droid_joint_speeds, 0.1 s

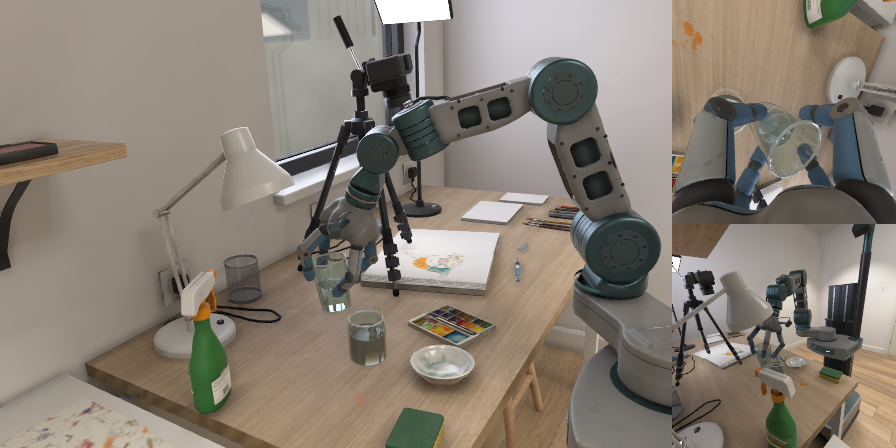R joints 49 -75 14 100 8 42 53, 616 52 166, 41 9 -91, 78 -56 29, 64, tips 0 -43 157, 40 0 156, 0 40 156, -43 0 157. Torso joints 469. Camera 36 843 578, 55 -78 -30, -83 -56 -7

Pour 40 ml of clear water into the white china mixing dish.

[-0.04, -0.05, -0.39, 0.08, -0.02, 0.81, 0.06, 0.69, 0.000, 0.000, 0.000, 0.000, 0.000, 0.000, 0.000, 0.000, 0.000, 0.000, 0.000, 0.000, 0.000]
